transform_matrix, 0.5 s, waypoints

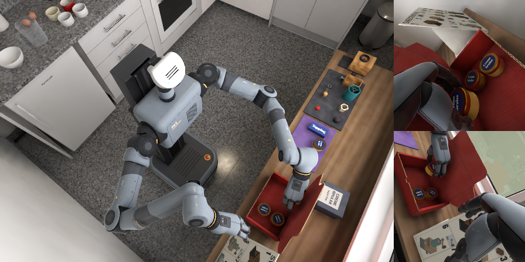R 544 -263 250, 12 -17 -98, 84 54 1, 96, tips 17 -13 122, 29 106 123, 6 107 125, -18 107 121. L 692 7 104, 30 -2 -95, -14 99 -6, 49, tips 16 -14 124, 26 -79 125, 6 -80 125, -13 -42 57. Base. Camera 535 -339 1175, -31 30 -90, 79 61 -6
right matrix: -0.530 0.840 0.118 0.544 0.822 0.543 -0.172 -0.263 -0.209 0.006 -0.978 0.250; gripper: 0.096; thumb: 0.017 -0.013 0.122; index: 0.029 0.106 0.123; middle: 0.006 0.107 0.125; ring: -0.018 0.107 0.121
left matrix: -0.942 -0.142 0.305 0.692 -0.154 0.988 -0.017 0.007 -0.299 -0.063 -0.952 0.104; gripper: 0.049; thumb: 0.016 -0.014 0.124; index: 0.026 -0.079 0.125; middle: 0.006 -0.080 0.125; ring: -0.013 -0.042 0.057
base: 0.000 0.000 0.000

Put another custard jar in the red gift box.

right matrix: -0.530 0.840 0.118 0.544 0.822 0.543 -0.172 -0.264 -0.209 0.006 -0.978 0.250; index: 0.029 0.106 0.124
left matrix: -0.942 -0.142 0.305 0.691 -0.154 0.988 -0.018 0.006 -0.299 -0.064 -0.952 0.063; gripper: 0.034; thumb: 0.018 -0.034 0.121; index: 0.026 -0.069 0.124; middle: 0.006 -0.069 0.122; ring: -0.013 -0.041 0.057
